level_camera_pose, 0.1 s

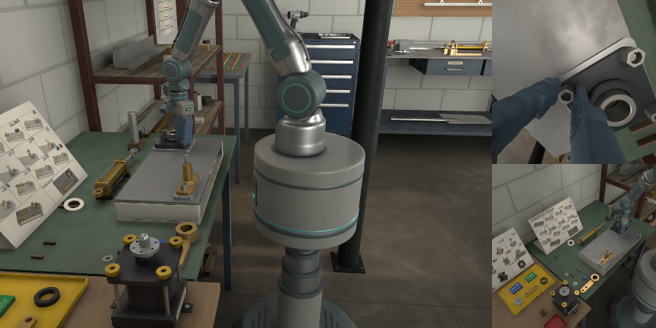R -224 514 1344, 0 100 0, -60 0 80, 20. Base. Camera 1441, 0 41 91, 100 0 0
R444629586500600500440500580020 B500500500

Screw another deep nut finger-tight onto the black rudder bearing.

R444629586500600500440500580035
